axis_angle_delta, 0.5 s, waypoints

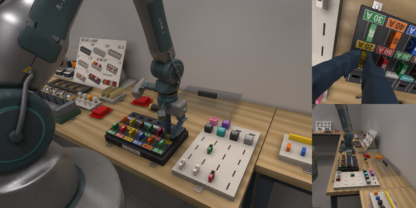R 412 -183 36, 2 4 -100, 37 93 5, 7. Base. Camera -175 -318 504, 84 24 -49, 23 -97 -9

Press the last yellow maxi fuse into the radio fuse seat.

position: 0.1 0.1 0.1; rotation: 0.97 -0.24 -0.01 0.5; gripper: 2.9
base: 0.0 0.0 0.0
